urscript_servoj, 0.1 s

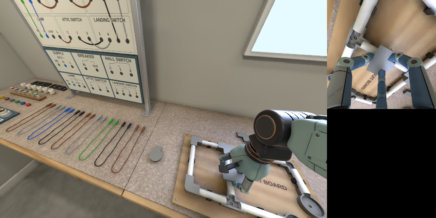R joints -2 -23 129 -1 61 7, 267 4 60, 1 -1 -100, 100 -7 1, 34, tips 0 -27 147, 20 12 146, -20 12 146. Torso joints 79. Base. Camera 87 224 483, 75 12 -65, 16 -99 0
servoj([-0.0320, -0.4058, 2.2543, -0.0234, 1.0587, 0.1166])
rq_move(195)
set_thumb([0.000, -0.027, 0.147])
set_index([0.020, 0.012, 0.146])
set_middle([-0.020, 0.012, 0.146])
set_torso([0.079])
set_base([0.000, 0.000, 0.0000])

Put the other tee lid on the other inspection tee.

servoj([-0.0757, -0.5287, 2.3612, -0.0256, 1.0860, 0.2033])
rq_move(221)
set_thumb([0.000, -0.015, 0.142])
set_index([0.012, 0.005, 0.142])
set_middle([-0.011, 0.002, 0.141])
set_base([0.000, 0.000, -0.0001])
